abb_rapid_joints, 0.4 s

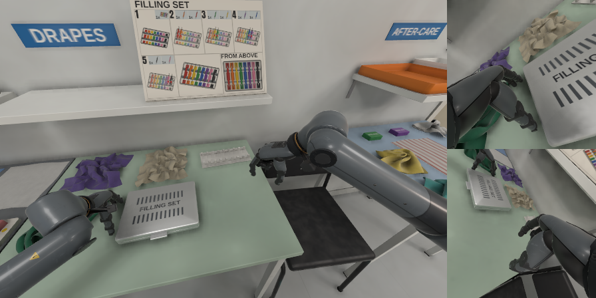R joints 16 68 -5 138 78 -76 8, 468 -194 938, 0 0 -100, 69 72 0, 39, tips 16 8 124, 27 84 125, 6 44 75, -13 40 67. L joints -7 70 -14 136 30 -70 62, 476 308 813, 0 -1 -100, -98 -19 1, 94, tips 17 9 123, 29 -102 125, 6 -102 125, -18 -102 121. Torso joints 554. Base. Head -8 38. Camera 135 -12 1321, 78 -11 -62, -14 -99 0
T_ROB_R: MoveAbsJ [15.5,68.3,-5.1,137.8,78.3,-75.6,8.5], vmax, fine, tool0;
T_ROB_R: g_MoveTo 39.3;
T_ROB_R: Set_thumb [16.4,8.0,124.1];
T_ROB_R: Set_index [26.9,83.9,125.4];
T_ROB_R: Set_middle [5.6,43.7,74.9];
T_ROB_R: Set_ring [-13.1,40.4,66.8];
T_ROB_L: MoveAbsJ [-6.9,70.1,-14.4,135.7,29.9,-70.0,61.8], vmax, fine, tool0;
T_ROB_L: g_MoveTo 94.2;
T_ROB_L: Set_thumb [16.5,8.6,123.2];
T_ROB_L: Set_index [28.6,-101.7,124.9];
T_ROB_L: Set_middle [5.6,-102.3,124.7];
T_ROB_L: Set_ring [-17.5,-101.9,120.6];
Set_torso [553.7];
Set_base [0.0,0.0,0.0];
Set_head [-8.0,38.1];

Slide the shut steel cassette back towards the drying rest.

T_ROB_R: MoveAbsJ [14.8,68.6,-4.0,137.5,78.6,-75.8,8.3], vmax, fine, tool0;
T_ROB_R: Set_index [27.0,83.7,125.4];
T_ROB_R: Set_middle [5.6,43.4,75.0];
T_ROB_R: Set_ring [-13.1,40.4,66.9];
T_ROB_L: MoveAbsJ [-6.8,69.2,-15.9,135.0,28.3,-69.3,62.0], vmax, fine, tool0;
T_ROB_L: g_MoveTo 94.1;
T_ROB_L: Set_thumb [16.6,8.8,123.6];
T_ROB_L: Set_index [28.8,-101.7,124.9];
T_ROB_L: Set_middle [5.6,-102.7,124.7];
T_ROB_L: Set_ring [-17.7,-102.1,120.6];
Set_head [-8.0,38.0];
